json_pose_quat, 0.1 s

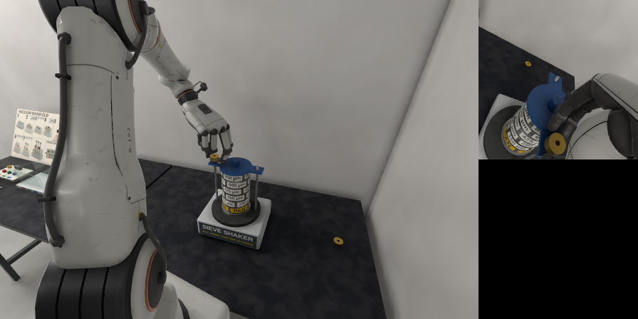R 542 152 304, -2 0 -100, -14 -99 0, 36, tips 21 38 176, 33 95 178, 9 95 178, -14 57 90, -31 57 80. Base. Camera -13 -227 671, 77 39 -50, 45 -89 0
{"arm": {"position": [0.542, 0.152, 0.304], "rotation": [0.001, -0.997, 0.072, 0.008], "gripper": 0.036, "thumb": [0.021, 0.038, 0.176], "index": [0.033, 0.095, 0.178], "middle": [0.009, 0.095, 0.178], "ring": [-0.014, 0.057, 0.090], "little": [-0.031, 0.057, 0.080]}, "base": [0.000, 0.000, 0.000]}

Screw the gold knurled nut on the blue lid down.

{"arm": {"rotation": [-0.001, -0.986, -0.167, 0.005], "thumb": [0.022, 0.038, 0.176], "index": [0.033, 0.096, 0.178], "ring": [-0.014, 0.058, 0.092], "little": [-0.030, 0.057, 0.082]}}
